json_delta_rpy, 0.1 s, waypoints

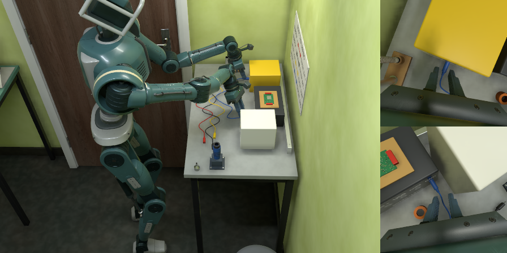R 547 2 68, 27 -38 -88, -52 -83 20, 24. L 617 283 67, 33 3 -94, -3 -100 -4, 24. Base. Camera 204 -1385 1376, 5 72 -70, 99 -13 -6

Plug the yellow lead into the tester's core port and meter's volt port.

{"right": {"position": {"x": -32.4, "y": -5.9, "z": 6.7}, "rotation": {"roll": 2.0, "pitch": -1.4, "yaw": -13.4}}, "left": {"position": {"x": -11.8, "y": 5.9, "z": 6.6}, "rotation": {"roll": -0.3, "pitch": -0.3, "yaw": 7.1}}, "base": {"forward": 0.4, "left": 0.0, "turn_left": 0.0}}
